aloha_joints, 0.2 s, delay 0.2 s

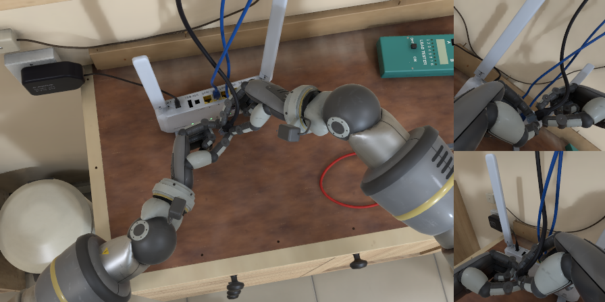R joints 75 58 -52 101 95 -53 28, 643 -168 136, -19 61 -77, 96 28 -1, 1, tips 11 29 104, 22 47 105, 6 38 52, -9 36 47, -18 35 43. L joints 59 15 -65 102 -22 -40 149, 639 -160 114, 31 -95 -9, -95 -32 0, 0, tips 13 -34 102, 15 -46 103, 5 -36 61, -8 -34 54, -18 -33 49. Torso joints 194. Camera 366 -114 916, 29 -5 -96, -17 -99 0
[1.029, 0.258, -1.131, 1.784, -0.379, -0.692, 2.592, 0.00, 0.013, -0.034, 0.102, 0.015, -0.046, 0.103, 0.005, -0.036, 0.061, -0.008, -0.034, 0.054, -0.018, -0.033, 0.049, 1.310, 1.011, -0.901, 1.759, 1.667, -0.928, 0.483, 0.01, 0.011, 0.029, 0.104, 0.022, 0.047, 0.105, 0.006, 0.038, 0.052, -0.009, 0.036, 0.047, -0.018, 0.035, 0.043, 0.194]

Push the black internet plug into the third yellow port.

[1.029, 0.258, -1.131, 1.786, -0.379, -0.692, 2.592, 0.00, 0.016, -0.054, 0.092, 0.018, -0.026, 0.093, 0.005, -0.036, 0.057, -0.008, -0.034, 0.052, -0.018, -0.033, 0.046, 1.311, 1.010, -0.901, 1.759, 1.665, -0.928, 0.482, 0.00, 0.016, 0.057, 0.091, 0.019, 0.020, 0.090, 0.006, 0.038, 0.052, -0.009, 0.036, 0.047, -0.018, 0.035, 0.043, 0.194]
